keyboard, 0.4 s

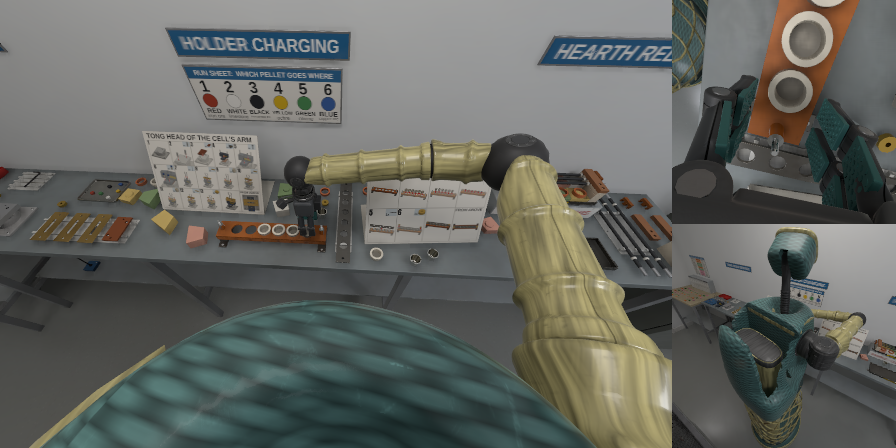R -93 684 495, 1 100 -1, 6 1 100, 57. Base. Camera 1638, 0 81 59, 100 0 0

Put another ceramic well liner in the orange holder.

> d55 r17 s16
